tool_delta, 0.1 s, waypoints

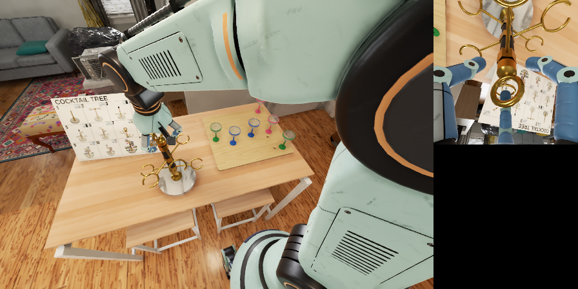R -180 373 317, -14 97 18, -98 -11 -19, 62, tips 0 -39 146, 33 20 146, -34 19 146. Base. Head -16 52. Camera 1550, 0 79 62, 100 0 0

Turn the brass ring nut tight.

R500500497496495500501t500500500i500500500m499501500 B500500500 E502500
